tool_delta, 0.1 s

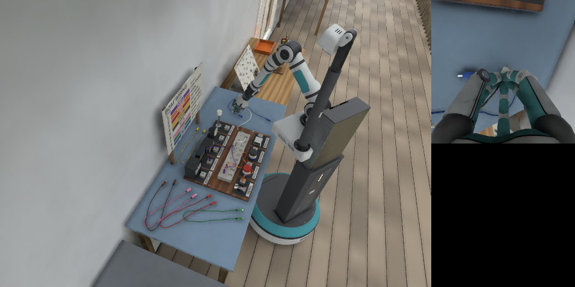R 202 1342 1506, -39 91 16, -20 -26 94, 6, tips 0 -10 145, 10 -3 145, 7 9 146, -5 10 146, -12 -6 146. Base. Camera 2196, 3 76 65, 100 -4 0

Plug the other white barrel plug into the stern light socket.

R497497495493484479494t500504498i494502497m496494496r503493496l508505495 B500500500
